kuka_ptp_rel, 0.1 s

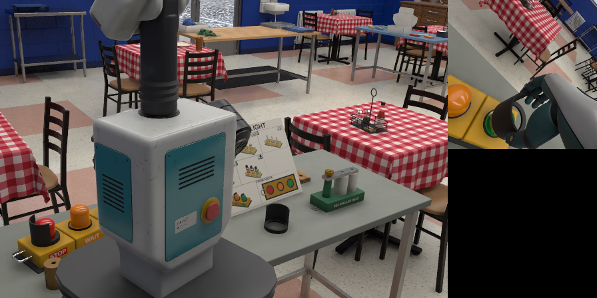R joints 32 13 86 12 -81 1, 593 -321 188, 0 0 -100, 100 -4 0, 64, tips 15 5 125, 21 89 125, 4 79 125, -12 77 122, -28 79 109. Torso joints 450. Base. Camera -606 530 854, 60 -71 -37, -75 -66 4

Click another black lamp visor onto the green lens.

PTP_REL {A1 -0.02, A2 0.02, A3 -0.09, A4 0.03, A5 0.11, A6 -0.02}
GRIP(48.7)
